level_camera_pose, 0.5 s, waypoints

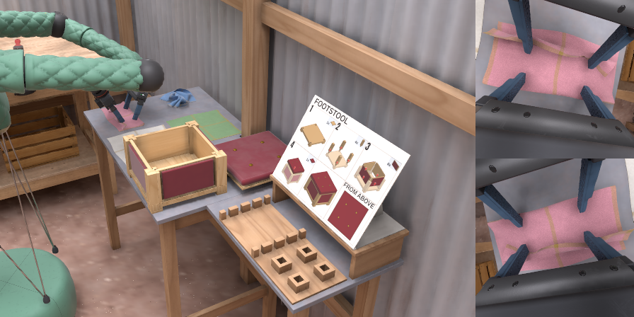R -527 1085 2097, 37 91 20, 48 0 -88, 110. L -472 1087 2126, -37 91 -21, -49 0 87, 110. Base. Camera 1103, 0 53 85, 100 -1 0
R368771774537591520548500412110 L382772781463591479451500587110 B500500500

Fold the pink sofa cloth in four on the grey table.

R367771773 L381773781463590479451500587110
